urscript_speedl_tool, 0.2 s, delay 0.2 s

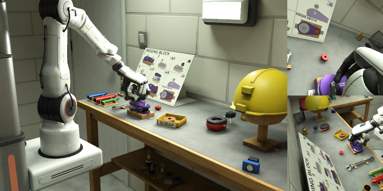R -41 472 1612, 0 100 1, 100 0 1, 2, tips 25 50 154, 26 82 156, 9 64 89, -15 61 80, -31 60 72. Base. Camera 533, 0 26 96, 100 1 0

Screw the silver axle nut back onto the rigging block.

speedl(in_tool([0.000, -0.009, -0.002, 0.00, -0.03, 1.91]), a=5)
rq_move(255)
set_thumb([0.000, 0.000, 0.000])
set_index([0.000, 0.000, 0.000])
set_middle([0.000, 0.000, 0.000])
set_ring([0.000, 0.000, 0.000])
set_little([0.000, 0.000, 0.000])
set_base([0.000, 0.000, 0.00])
